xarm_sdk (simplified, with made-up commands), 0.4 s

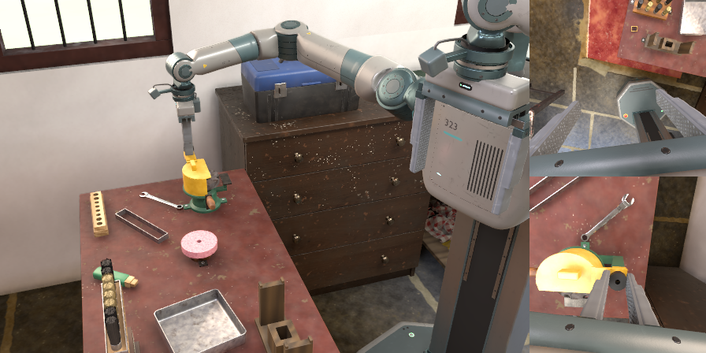R 403 -763 153, 0 0 -100, -44 -90 0, 27. L 501 201 546, 0 0 -100, 0 -100 0, 128. Base. Camera 1123 571 972, -51 -68 -52, -79 61 -1
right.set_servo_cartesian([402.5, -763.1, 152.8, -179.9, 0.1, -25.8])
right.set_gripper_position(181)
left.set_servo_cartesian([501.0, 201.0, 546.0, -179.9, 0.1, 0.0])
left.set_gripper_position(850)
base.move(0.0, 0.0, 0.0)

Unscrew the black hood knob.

right.set_servo_cartesian([401.7, -763.0, 154.3, -179.9, 0.1, -37.3])
right.set_gripper_position(260)
left.set_servo_cartesian([500.9, 201.4, 545.8, -180.0, 0.1, 0.0])
